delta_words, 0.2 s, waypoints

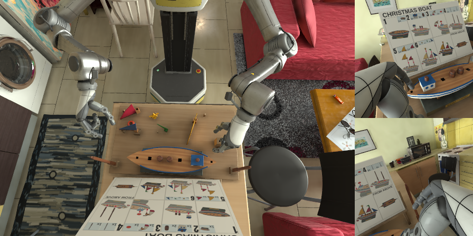R -260 644 185, 58 64 -50, -66 1 -75, 29, tips 14 20 134, 17 82 135, 7 47 80, -11 43 71. L 152 707 156, -43 90 1, 9 3 100, 38, tips 12 -13 134, 16 -88 136, 7 -47 80, -11 -43 71. Base. Camera 1767, 0 94 33, 100 0 0

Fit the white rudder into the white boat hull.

R right 0 open 1t500501500i500499500m500500500r500501499 L right 11 down 3 away 4 cw 9 tipright 1t500500500i500500500m500500500r500500499 B500500500
